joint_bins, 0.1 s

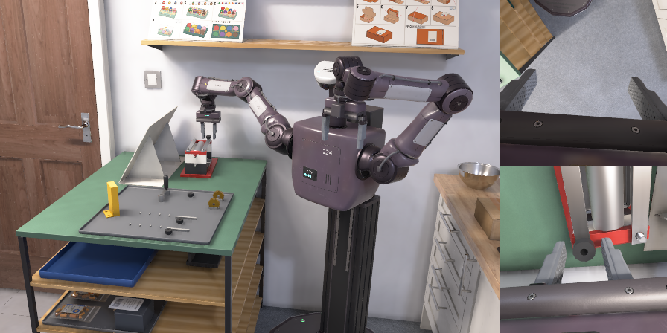R joints 30 126 -88 45 -77 58 160, -52 -785 144, 0 0 -100, 60 -80 0, 42. L joints 8 147 28 111 82 115 -63, 259 165 384, 0 0 -100, 0 100 0, 110. Torso joints 631. Base. Camera 1447 940 779, -68 -66 -33, -70 72 2

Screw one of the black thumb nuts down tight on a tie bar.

127 128 128 129 130 130 124 97 128 128 128 128 128 128 128 255 128 128 128 128
